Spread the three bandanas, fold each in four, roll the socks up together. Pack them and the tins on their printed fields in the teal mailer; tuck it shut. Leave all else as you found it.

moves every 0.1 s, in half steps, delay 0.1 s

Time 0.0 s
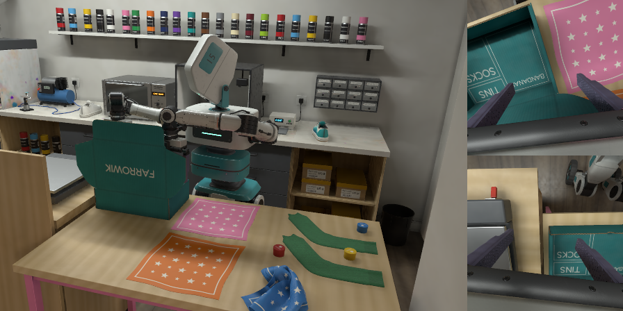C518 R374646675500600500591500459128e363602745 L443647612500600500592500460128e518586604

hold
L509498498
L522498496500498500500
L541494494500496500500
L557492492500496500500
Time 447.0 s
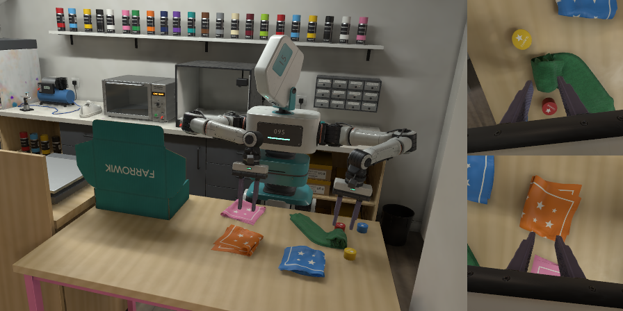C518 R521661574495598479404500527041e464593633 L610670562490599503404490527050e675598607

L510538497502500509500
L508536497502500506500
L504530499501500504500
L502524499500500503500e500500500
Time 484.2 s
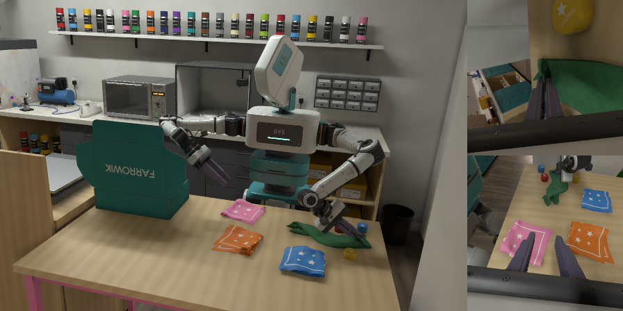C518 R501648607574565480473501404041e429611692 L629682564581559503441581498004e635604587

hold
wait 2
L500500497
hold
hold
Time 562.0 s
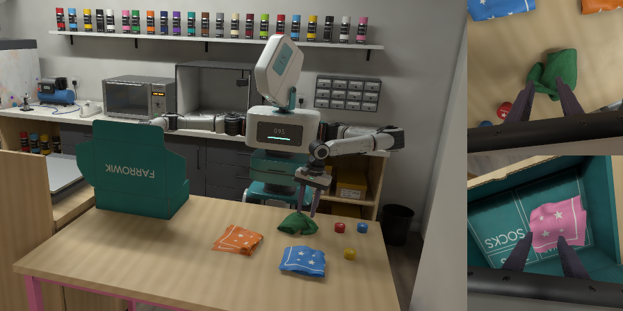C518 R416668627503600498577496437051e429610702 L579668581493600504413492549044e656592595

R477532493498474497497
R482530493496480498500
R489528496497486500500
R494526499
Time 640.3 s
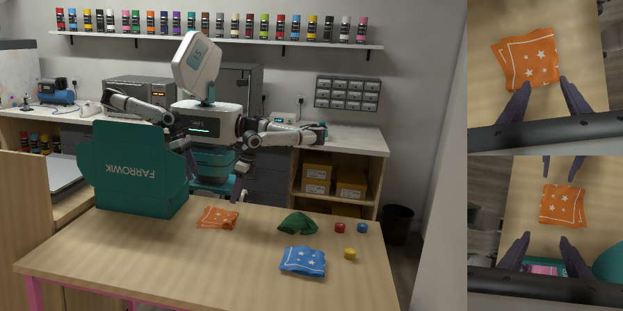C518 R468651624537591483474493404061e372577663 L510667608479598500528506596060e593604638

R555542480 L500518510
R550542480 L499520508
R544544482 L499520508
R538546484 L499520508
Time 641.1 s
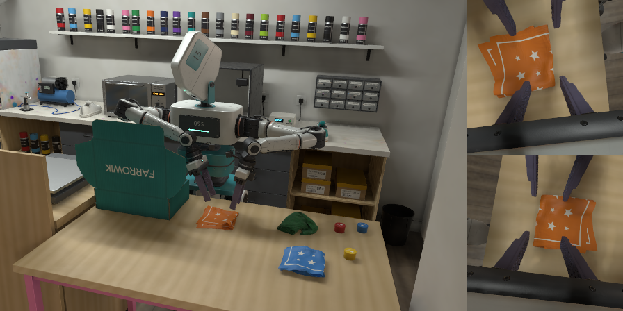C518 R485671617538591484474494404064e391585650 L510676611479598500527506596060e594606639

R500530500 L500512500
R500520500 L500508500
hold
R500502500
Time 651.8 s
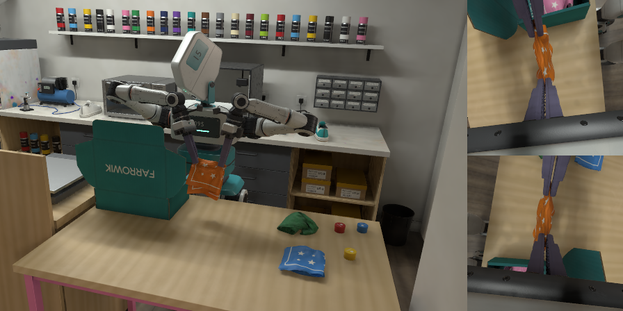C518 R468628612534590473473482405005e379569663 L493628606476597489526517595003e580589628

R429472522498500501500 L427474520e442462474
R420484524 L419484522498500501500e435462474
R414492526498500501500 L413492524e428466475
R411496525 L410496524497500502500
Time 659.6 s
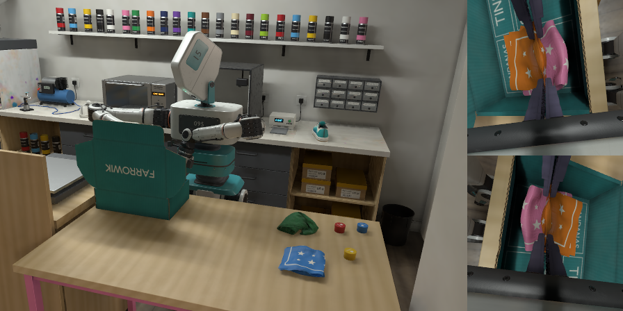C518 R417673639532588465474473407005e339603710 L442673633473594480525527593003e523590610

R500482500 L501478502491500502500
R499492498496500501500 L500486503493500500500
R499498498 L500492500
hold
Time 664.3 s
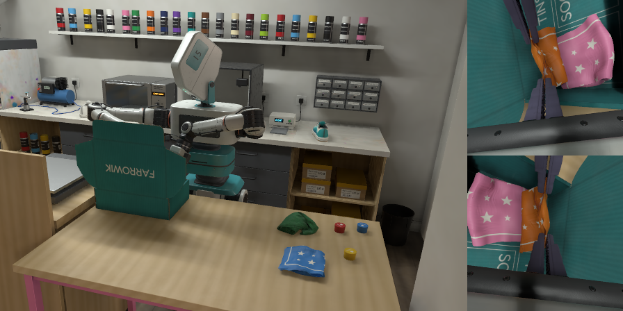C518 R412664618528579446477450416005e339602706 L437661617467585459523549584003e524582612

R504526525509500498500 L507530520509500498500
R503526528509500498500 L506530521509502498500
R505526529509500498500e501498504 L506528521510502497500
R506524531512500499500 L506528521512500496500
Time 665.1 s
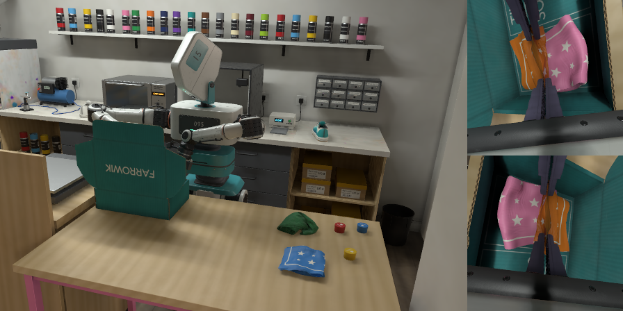C518 R415674630531586459475466409005e339604708 L440674626471592473525535590003e523590610

R505510516509500498500 L503514513510500497500
R502506509504500499500 L503508508
hold
L500500500
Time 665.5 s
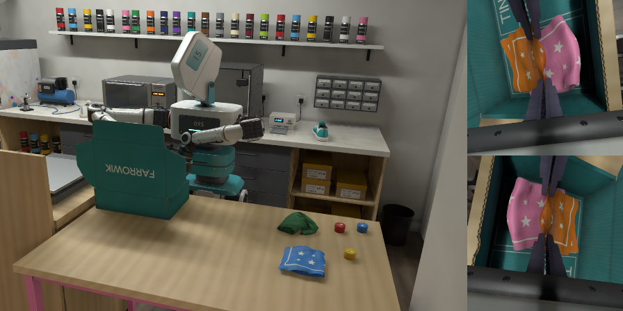C518 R416676633532587463475471408005e339604707 L441676628472593478526529592003e523592610

hold
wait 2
R501500504503500500500 L502500503502500499500
R502500509504500499500 L503500508503500498500
R505502514506500498500 L505500514506500498500
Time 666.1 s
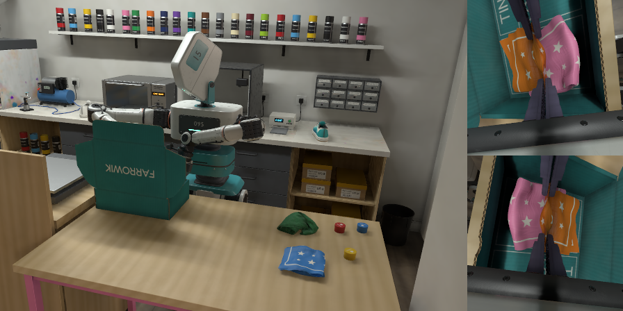C518 R416676634532588464475472407005e339604707 L441677629473594479526528592003e523592610

R505502516506500498500 L505498516506500498500
R505502516504500499500 L505498516504498499500
R503502513504500499500 L504500512504498499500
L502500506
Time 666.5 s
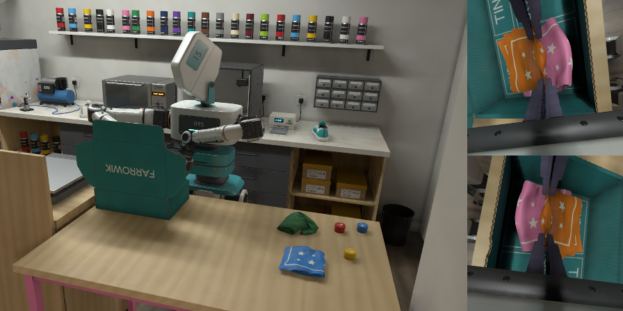C518 R417677637533588467474475407005e339604708 L442676632473595482525525594003e523592610

R501500502
hold
hold
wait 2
R498500501504502499515 L500502503503502498517
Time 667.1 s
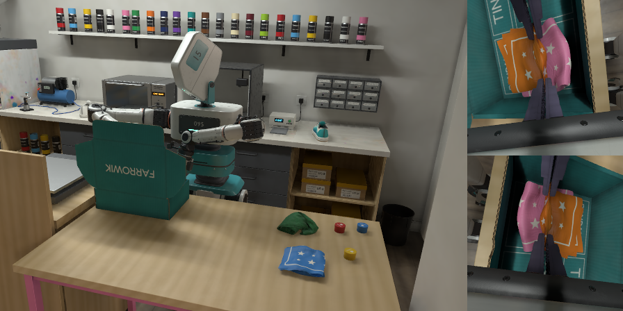C518 R417677638534589468474476406005e339604708 L442676632474595483525524594003e523592610

R500500503507502500500 L500502503506502498500
R501500502504500499500
hold
hold
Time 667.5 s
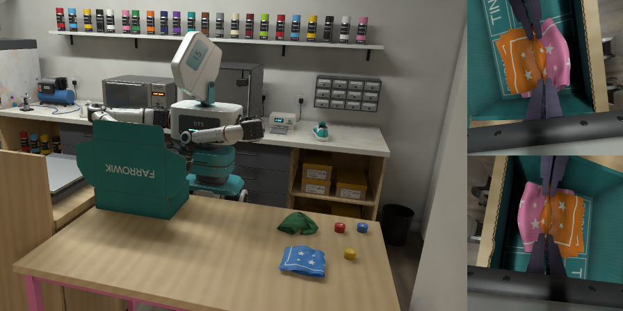C518 R417677638534589470474479406011e339603707 L442676633474596485526521594014e524592609

R498500501 L500498500
R497494502503500500500 L501494502502500499500
R496486505 L502486503504500499500
R496476508504500499500 L502476506504500499500
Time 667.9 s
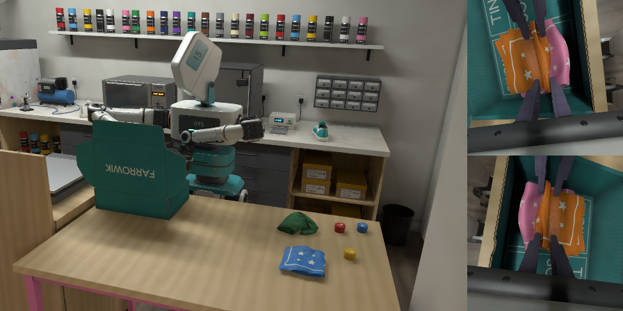C518 R417676638534590472474480406020e339603707 L442675633475596486526520594020e524592609

R496468511506500498504 L503470508504500499503
R494464509506500498500 L503464508506500498500
R494464509506500498510 L506462505508500497509
R494458505506500498500 L510458500507500500500
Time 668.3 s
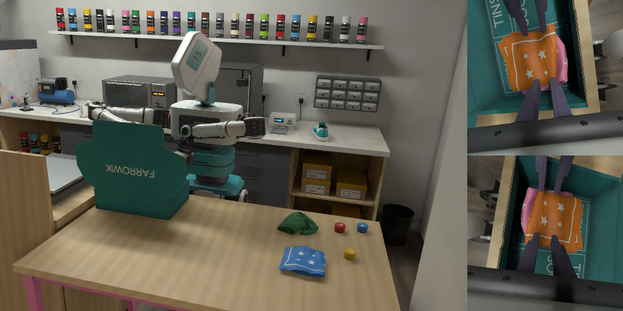C518 R416669640535590475473484405030e339602710 L443668635476597491527516595026e526590610

R494450502506500498509 L516452495507500500509
R494444499504500499500 L526446488509500498500
R495440494504500499508e504474495 L531442484510500500508
R497442492504500499500 L529442483508500501500
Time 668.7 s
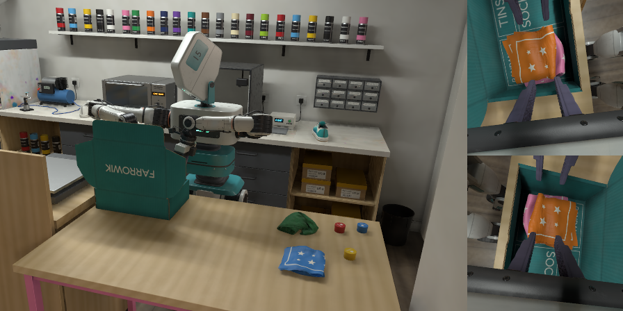C518 R414657641536591478473488405047e339599711 L447657633476597497527510596046e533587610

R498446494504500499503 L528446484508502501504
R496456495 L521458489507500500500
R498468497502500499500 L516470491504500499500
R499484498 L509484496
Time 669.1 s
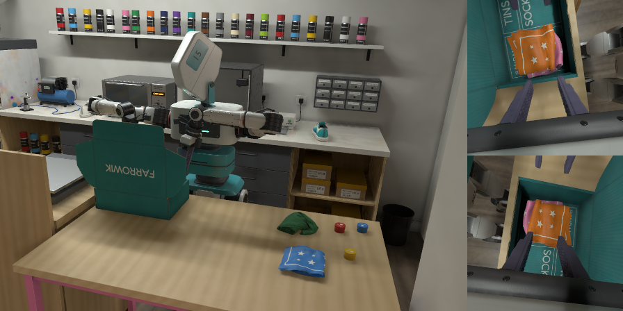C518 R414646639537591481473491404050e340594709 L453646630475597503527504596050e542585612

L503496498502500499500
hold
hold
hold
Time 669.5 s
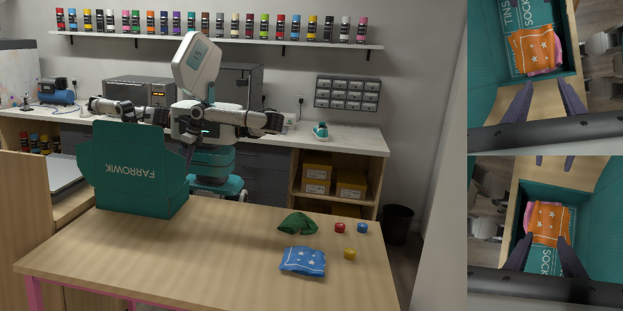C518 R414645639537591481473491404050e340594709 L454645630476597504527503596050e543585612

hold
L515500493499502498500e514494505
L533498484498504497507
R500500500 L552496473494508495500
L567494466492512493513
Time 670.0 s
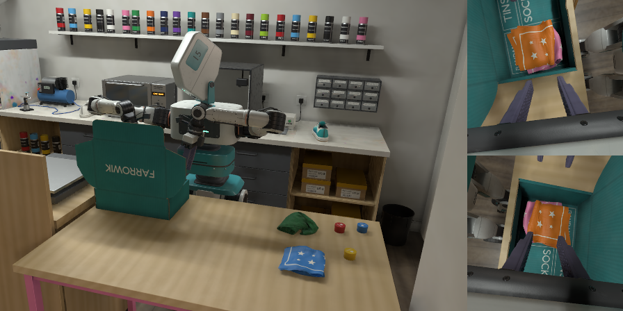C518 R414645639537591481473491404050e340594709 L457645628477597503529504596050e546584613

L581494458491514492500
L592494452493516490509
L594496448491516489500
L590500446491516489504e562510528
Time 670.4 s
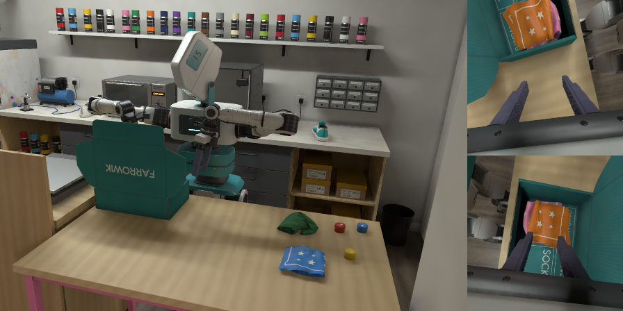C518 R413645639537591481473491404050e340594709 L474644619482598499539508592070e561587617

L587504439491518489500
L585508433491518489503
L583512431493520488500
L579514429492520486504
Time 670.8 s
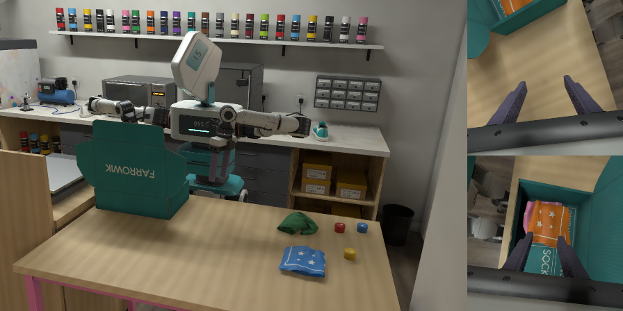C518 R414645639537591481473491404050e340594709 L494644606489599495551510585077e574591623

L577516426492520486500
L578516425492520486503e522510516
L578516425493520488500e523508517
L577514426491520489504
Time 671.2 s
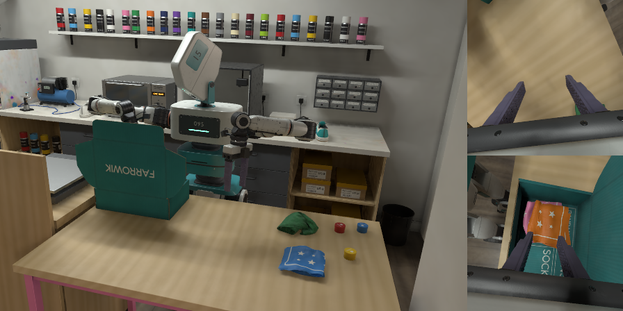C518 R413645639537591481473491404050e340594709 L511648590497600491565508576084e580595627

L577514426492520486500
L578516425492520486503
L579516422491520489500
L577518423491520489500
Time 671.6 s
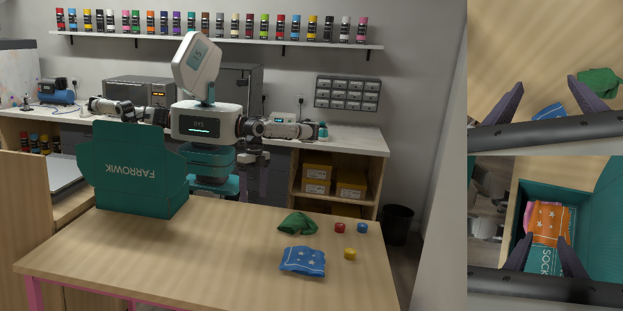C518 R413645639537591481473491404050e340594709 L529651573504599486576506564091e584597629

L573524424491518489500
L567528423493516490503
L566532425494516492500e492502493
L564536423494514495500e490502490
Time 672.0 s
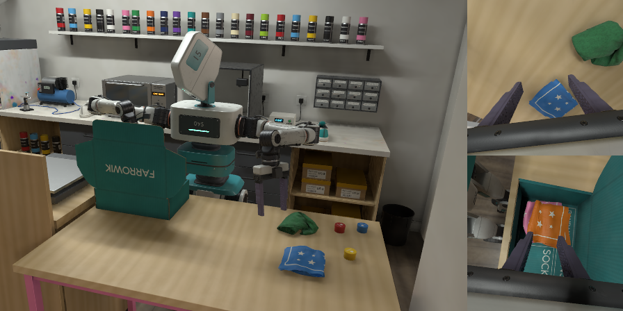C518 R414645639537591481473491404050e340594709 L545656556509598481585503553094e584600629

L562536423494512495500e484514482
L557538426494512495500e480516480
L552538433494512495500e478514481
L547532439494510495503
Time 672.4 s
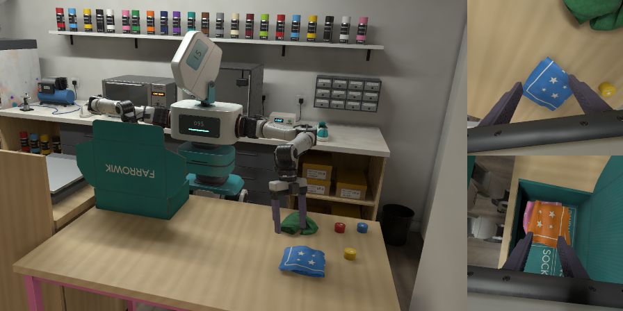C518 R414645639537591481473491404050e340594709 L559665540510597477590501544094e581602625

L534524452495506496500
L520516467496504498500
L507506482
L501502494
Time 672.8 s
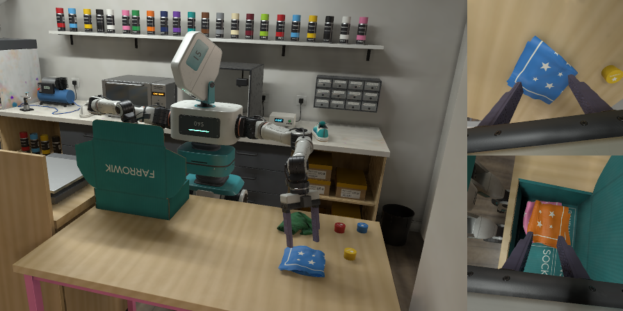C518 R414645639537591481473491404050e340594709 L568670530511596474592500539097e575604621

hold
hold
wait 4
L499498498
hold
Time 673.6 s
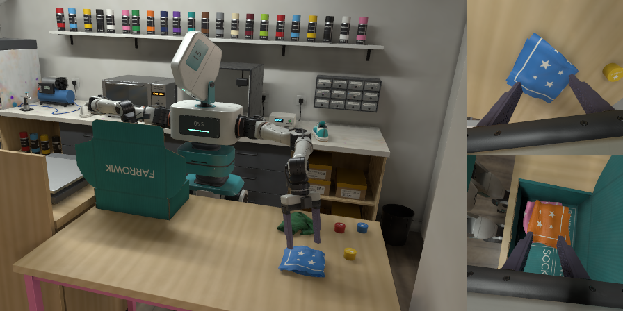C518 R414645639537591481473491404050e340594709 L568671529512596473592500539097e575605621

hold
hold
L500512497
L501524492
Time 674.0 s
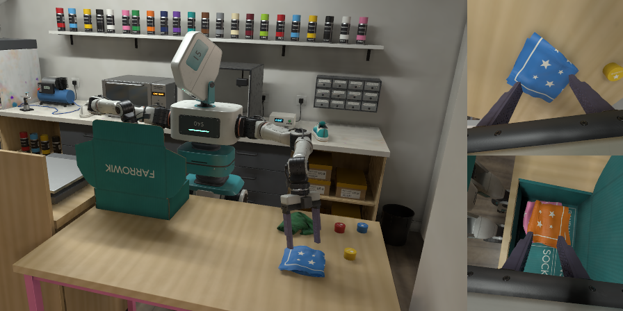C518 R414645639537591481473491404050e340594709 L568670529511596473592500539097e575605621

L503534488500502500500
L503538485
L505538486
L503532490
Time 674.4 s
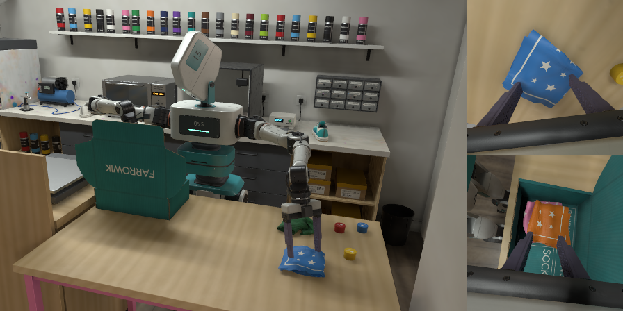C518 R414645639537591481473491404050e340594709 L569678526511596473592500538097e572608619

L502524496
L502520499
L500516497500500500497
L500512497500500500496
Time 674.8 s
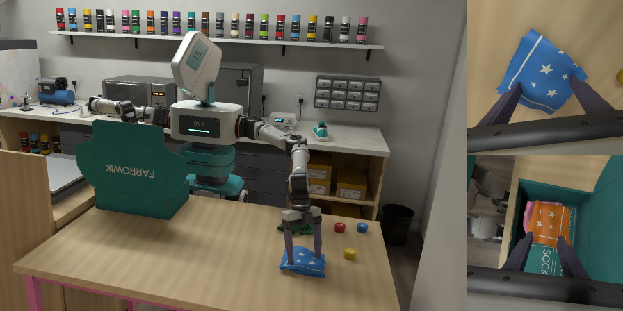C518 R414645639537591481473491404050e340594709 L569683525511596473592500538097e570610618

L500508500500500500509
hold
hold
hold
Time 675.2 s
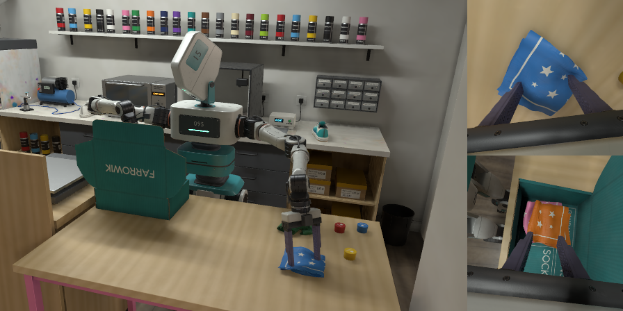C518 R414645639537591481473491404050e340594709 L569684525511596473592500538095e570611618

hold
R500500500
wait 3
L502504499
hold
L500504500
L497504502
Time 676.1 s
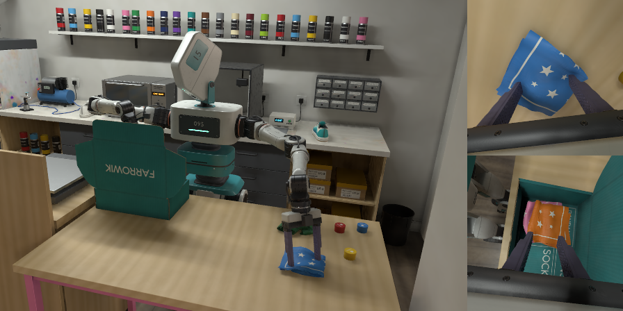C518 R413645639537591481473491404050e340594709 L569684525511596473592500538095e569611617

L488504507
L477504513
L465504520
L457504523
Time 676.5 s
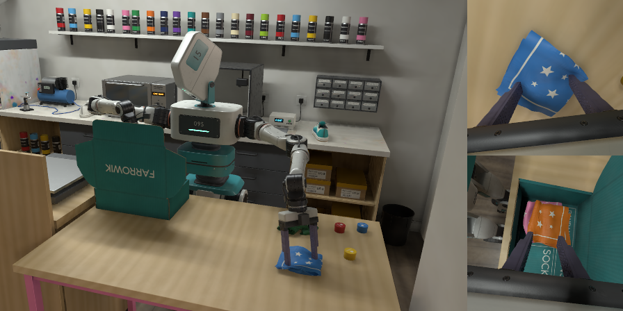C518 R413645639537591481473491404050e340594709 L566685527511595472592500538095e571611618

L455504524501498502500
L454506525
L454506525
L455504527
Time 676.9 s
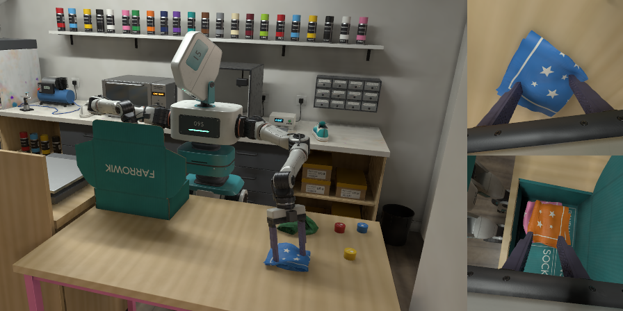C518 R413645639537591481473491404050e340594709 L556685532511595472592500539096e574610620

L455506527503498500500
L456506528
L457504533
L460504536500498500500
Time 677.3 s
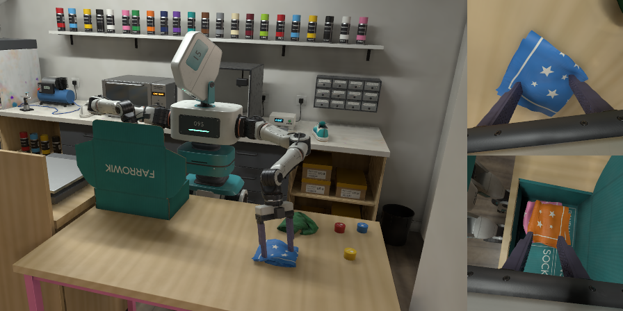C518 R413645639537591481473491404050e340594709 L547685538512596473592500540095e575609621

L461504535
L460504533
L460506533
L461504535501498502500
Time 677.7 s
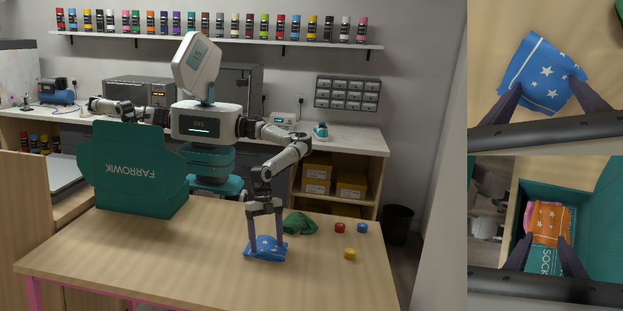C518 R413645639537591481473491404050e340594709 L538685545513595473591500541095e576609621

L461504535
L461504535503498500500
L460504536
L460504536501498502500
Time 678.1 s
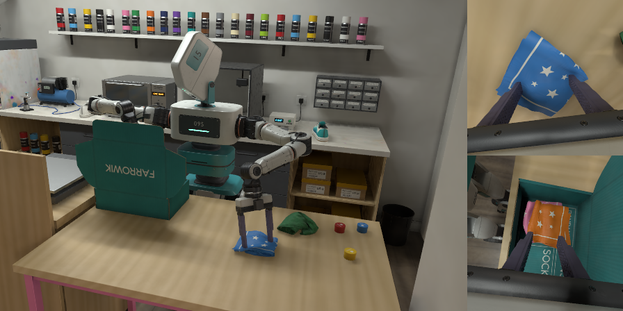C518 R413645639537591481473491404050e340594709 L530685552513595473591500542095e576608621

L461504535
L462504536
L465504540
L470504543501498502500
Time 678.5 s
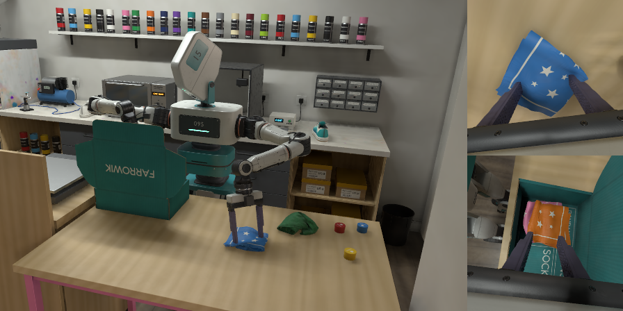C518 R413645639537591481473491404050e340594709 L522685560513595473590500543095e574608620

L471504545
L471504545
L471504545503498500500
L471504545
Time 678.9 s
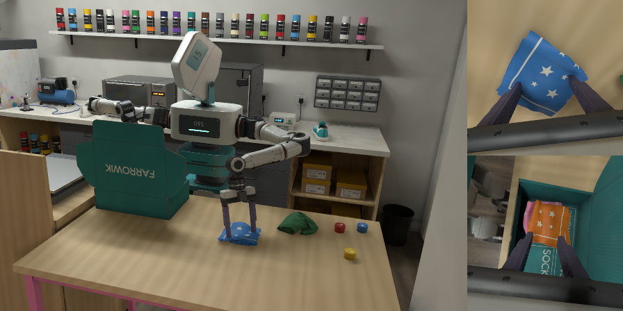C518 R413645639537591481473491404050e340594709 L516685569513595473590500544095e574609620

L471504545501498502500
L471504545
L472504546
L472504546500498500500
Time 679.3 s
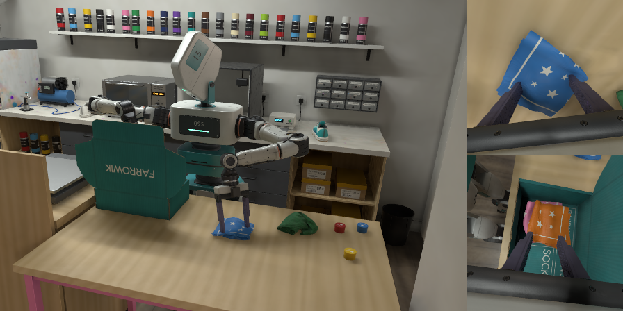C518 R413645639537591481473491404050e340594709 L510685578513596474589500545095e572609619

L473504543
L473504543503498500500
L471504545
L472504546501498502500
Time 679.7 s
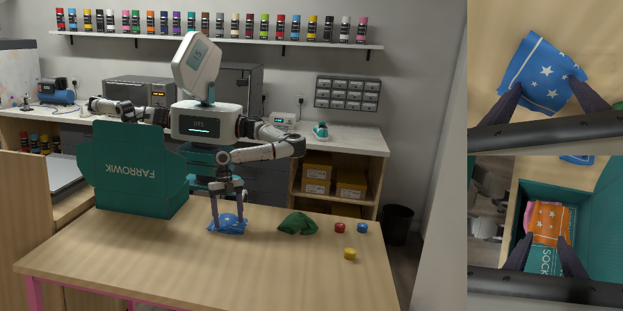C518 R413645639537591481473491404050e340594709 L504685588514596474589500546095e569609617

L471504547
L474504545
L474504542501498502500
L476504538
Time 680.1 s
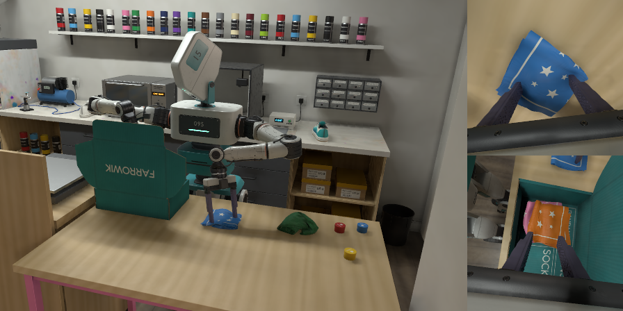C518 R413645639537591481473491404050e340594709 L499685597514595474588500547095e564610615

L482504529
L489504519
L494504509
hold
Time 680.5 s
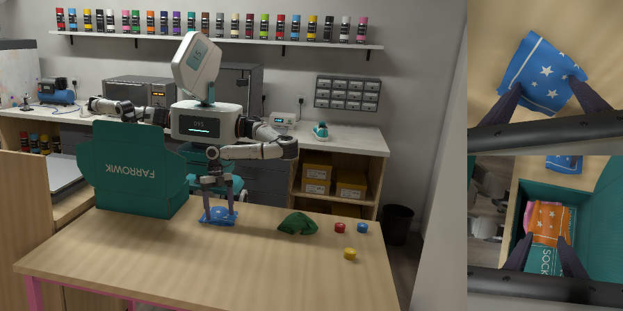C518 R413645639537591481473491404050e340594709 L496685602514596474588500547095e561610613

hold
R504500499 L500494503501498502500
R510498497501498502500 L500484503501496502497
R518498494 L501472502501492502500
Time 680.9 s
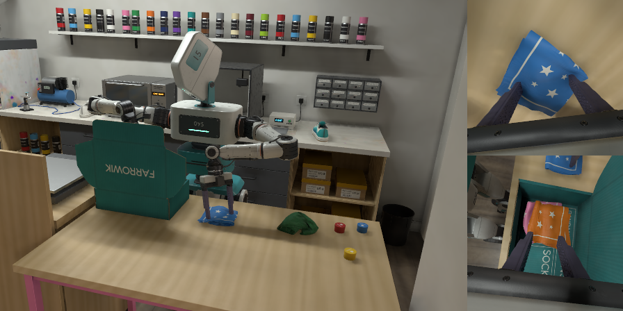C518 R414645639537591481473491404050e340594709 L495684603514596475588500548095e560610613

R524498492 L505464504502490503490
R534500492502500499500 L508468504505486506491
R543500490 L514474505506482511496
R549500485e517478457 L518480504507478512500
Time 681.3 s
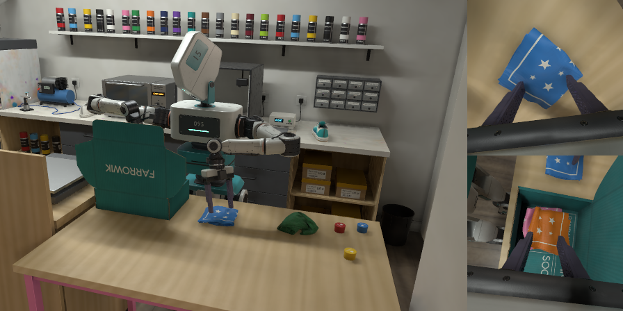C518 R420645638537591482474492404050e342591703 L497677604512597478583502556085e563608614

R553502484e520474454 L519484505508474514490
R553502487 L516486505509474516500
R553502487500500500497 L516488505509476516487
R552502485 L519488505509476516500
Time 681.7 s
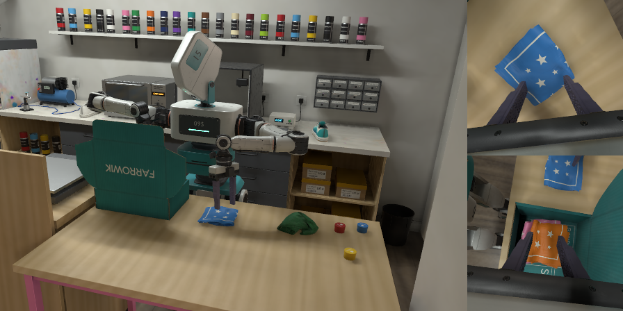C518 R432645634537591483474492404050e346586692 L501673605505599486570507571070e571607619

R552502485 L519488505509474516495
R553502487 L518488504509474516500
R552504485 L516488505509476516494
R553504484e536484458 L518486504511476514500
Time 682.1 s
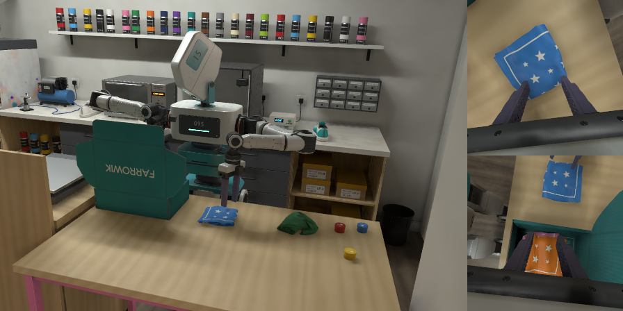C518 R444646631537591483474493404047e353583681 L505670606495600493554509584059e581607625

R555502486500500497500e540482460 L518486504511474514494
R555502486 L518486504508474514500
R553504484 L516488505508476514496
R552512485500500500500 L512494506507482512500
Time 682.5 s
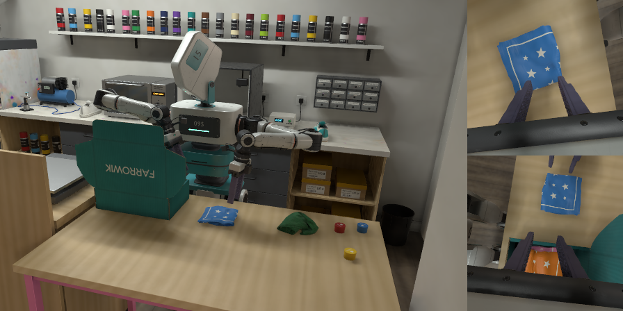C518 R456646628537591483474493404047e361580672 L509667607484599498536507593049e588608633

R553518484 L509500506504486509500
R555528486 L506506508504490505500
R556536485 L502512509502496503497
R558540483502500499500 L499516511
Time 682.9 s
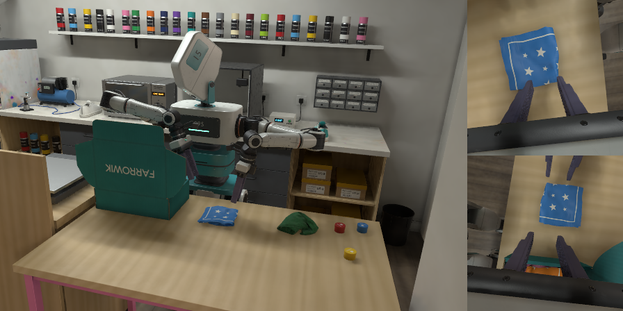C518 R468651625537591484474493404047e372579663 L510667608479598500526506596046e593608638

R558542483e555510463 L499518511500500500500
R556542485 L500518510
R550544487 L499518508500500500497
R540544490 L498518507
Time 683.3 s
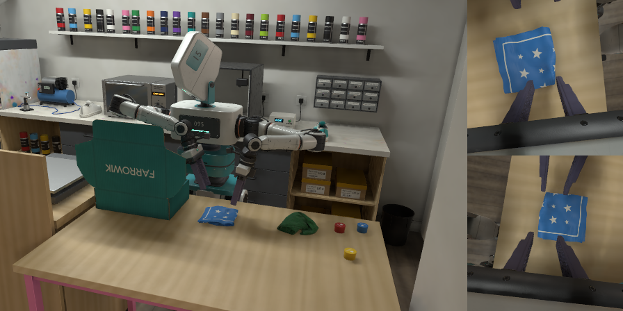C518 R481661621537592485474495404047e384582654 L510671610478598500526506596043e594609639

R530546493 L499520506
R516548495 L501522504
R506548498 L500522503
R502546499 L500522500
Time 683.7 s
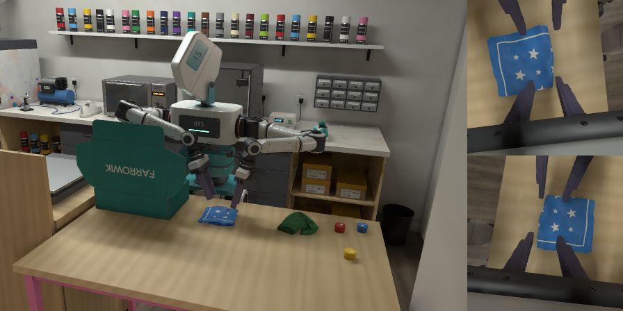C518 R486671620537592485474495404047e391587649 L510676612478598500526506596043e594610640

R500544500 L500524500
R501536502 L500524500
R500530500 L500524500
R500524500 L500522500
